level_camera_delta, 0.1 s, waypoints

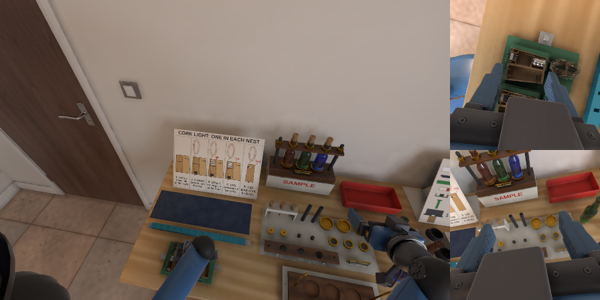R 399 563 276, 15 57 81, 98 0 -18, 94. L -180 906 261, -50 86 5, 11 0 99, 63. Base. Camera 946, 0 73 68, 100 0 0

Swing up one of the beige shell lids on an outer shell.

R500500500499500500500 L500500500500501499489 B500500500
